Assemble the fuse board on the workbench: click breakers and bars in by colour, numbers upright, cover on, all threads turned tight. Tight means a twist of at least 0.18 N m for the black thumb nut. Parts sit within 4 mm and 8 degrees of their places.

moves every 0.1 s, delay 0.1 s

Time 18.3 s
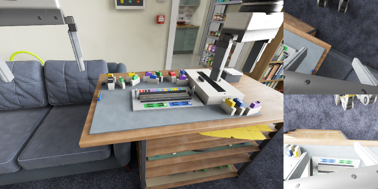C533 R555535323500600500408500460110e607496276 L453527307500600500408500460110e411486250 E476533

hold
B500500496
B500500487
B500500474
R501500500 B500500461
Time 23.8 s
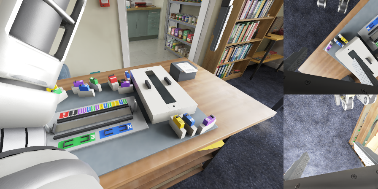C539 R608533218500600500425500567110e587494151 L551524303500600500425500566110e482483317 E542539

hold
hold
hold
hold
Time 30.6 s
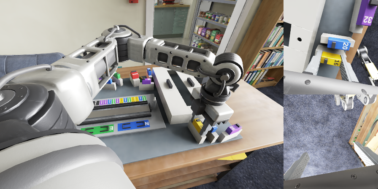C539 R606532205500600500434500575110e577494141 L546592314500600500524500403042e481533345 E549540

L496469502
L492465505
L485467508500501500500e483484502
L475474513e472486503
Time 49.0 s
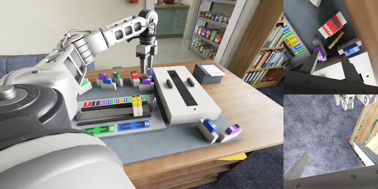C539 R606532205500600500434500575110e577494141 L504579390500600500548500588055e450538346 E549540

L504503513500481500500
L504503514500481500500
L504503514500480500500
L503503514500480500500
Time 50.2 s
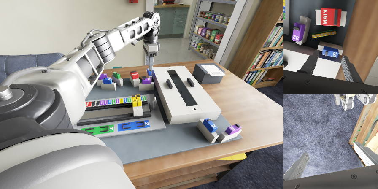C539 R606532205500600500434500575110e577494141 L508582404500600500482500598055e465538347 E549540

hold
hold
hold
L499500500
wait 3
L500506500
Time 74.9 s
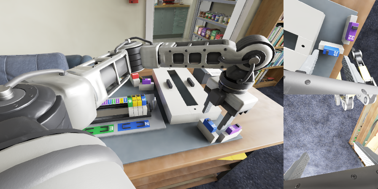C539 R606532205500600500434500575110e577494141 L555582315500600501531501405058e490542342 E549540

L500512500
L500517500
L499519500499500500500
L499517500
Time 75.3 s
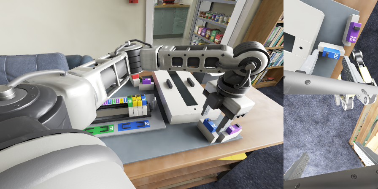C539 R606532205500600500434500575110e577494141 L555586315500600501531501405058e490544342 E549540

L500512499
L500506499
hold
hold
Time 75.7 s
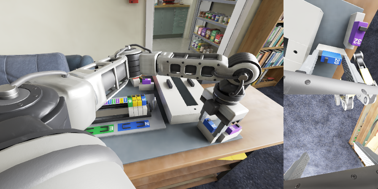C539 R606532205500600500434500575110e577494141 L555592315500600500531500405058e489546342 E549540

L500500501500500500471
hold
L500500500
hold
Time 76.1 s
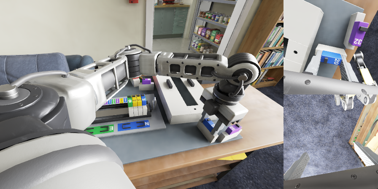C539 R606532205500600500434500575110e577494141 L555592315500600500531500405042e489546342 E549540

L500499500
L499492500
L498484500
L495473502
L491466503e493479505
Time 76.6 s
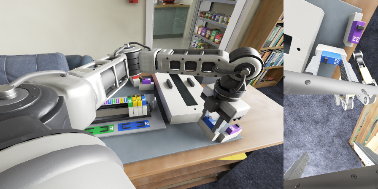C539 R606532205500600500434500575110e577494141 L554588315500600500531500405042e489545342 E549540

L482466506500501500500e485474507
L473471509500502500500e474476509
L462479512500502500500
L453485515500503500500
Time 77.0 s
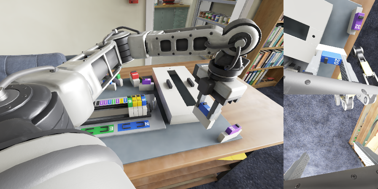C539 R606532205500600500434500575110e577494141 L547575317501600500529500404042e482536345 E549540

L449489516500503500500
L448491516500503501500
L448493516500503501500
L448493517500503501500
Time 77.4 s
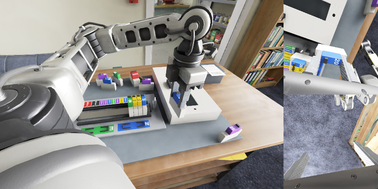C539 R606532205500600500434500575110e577494141 L524569325501600500525500403042e461534347 E549540

L448494517500503501500
L448495517500503500500
L448497517500503500500
L449499516500503500500
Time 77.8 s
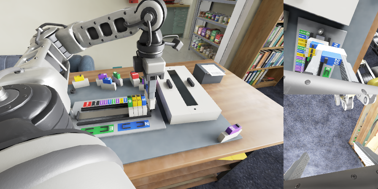C539 R606532205500600500434500575110e577494141 L502567332501600500520500402042e436533342 E549540

L454501515500503501500
L461503513500502501500
L473506509
L484507505500501500500
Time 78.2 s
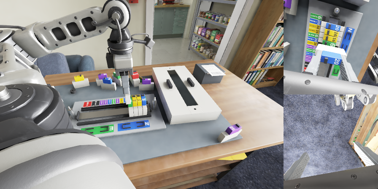C539 R606532205500600500434500575110e577494141 L483568338501600500517500401042e415532329 E549540

L493505502
hold
hold
L500499500
hold
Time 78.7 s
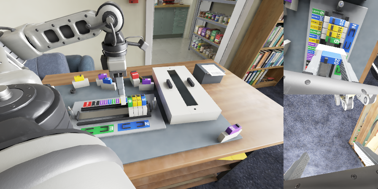C539 R606532205500600500434500575110e577494141 L480570339501600500516500401042e411532325 E549540

hold
L501507500
L502516501
L503525501
L503531501
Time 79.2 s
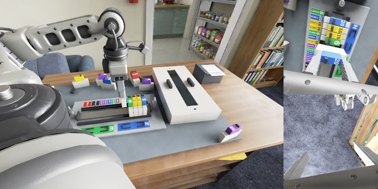C539 R606532205500600500434500575110e577494141 L481574339500600500516500401042e411532325 E549540

L502529500
L501524500
L501517500
L501513500
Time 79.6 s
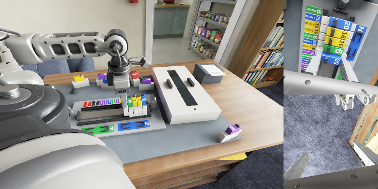C539 R606532205500600500434500575110e577494141 L482586339500600500516500401042e411531325 E549540

L500511500
L500513500
L500517500
L500520500
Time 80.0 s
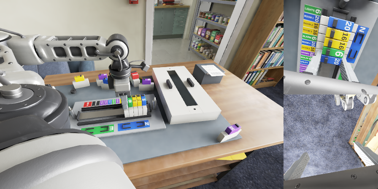C539 R606533205500600500434500575110e577494141 L482588340501600500516500401042e411531326 E549540

L499516500
L499510500
L500503500
L500497500
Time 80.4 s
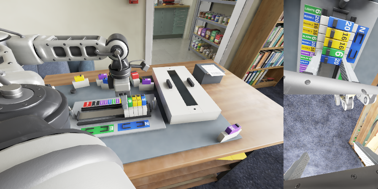C539 R606533205500600500434500575110e577494141 L482588339501600500516500401042e411531326 E549540

L500496500
L500496500500500500500
hold
hold
L499496500500500500513
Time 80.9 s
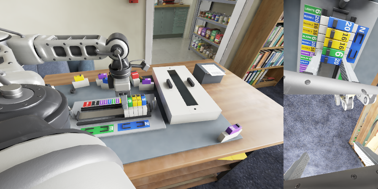C540 R606532205500600500434500575110e577494141 L482588339500600500516500401042e411531325 E549540

hold
hold
hold
L500500500
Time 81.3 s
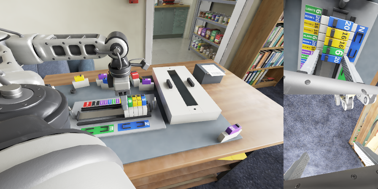C539 R606532205500600500434500575110e577494141 L482587339500600500516500401055e411531325 E549540

L500493500
L500484500
L499474501500501500500
L497467502500502500500
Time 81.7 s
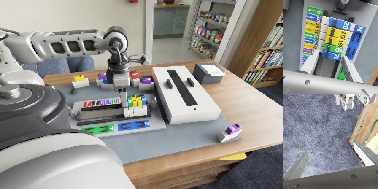C539 R606532205500600500434500575110e577494141 L482582339500600500516500401055e411531325 E549540

L493470506500505500500
L488479510500508501500
L480491515500512501500e490502491
L475499519500515500500
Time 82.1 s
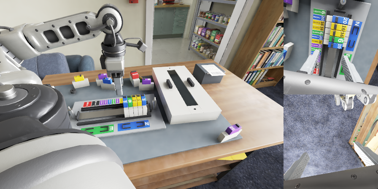C539 R606532205500600500434500575110e577494141 L478571342500600500507500400055e410531324 E549540

L471504522500518500500
L469506524500519500500
L469507524500519500500
L469507524500519500503
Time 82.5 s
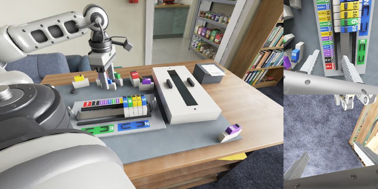C539 R606532205500600500434500575110e577494141 L465572352500600500481500402055e404531317 E549540

L469507524501520501500
L469506523501520501500
L470506523500520500500e495502493
L470506524500519500500e497504496
